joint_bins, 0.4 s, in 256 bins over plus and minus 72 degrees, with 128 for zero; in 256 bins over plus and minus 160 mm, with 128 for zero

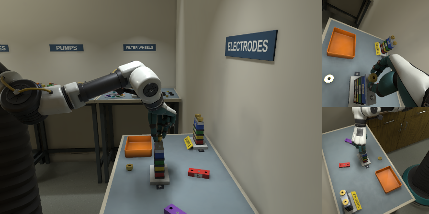R joints 28 49 74 68 -79 -41, 504 -514 141, 0 0 -100, 87 49 0, 23, tips 16 27 125, 24 65 126, 6 65 126, -10 42 56, -22 42 51. Torso joints 441. Base. Camera 110 -1108 432, 54 80 -26, 83 -56 0

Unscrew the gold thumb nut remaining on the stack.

111 123 153 79 138 212 78 128 128 128 128 131 127 128 130 128 128 127 133 128 127 131 128 128 128 128
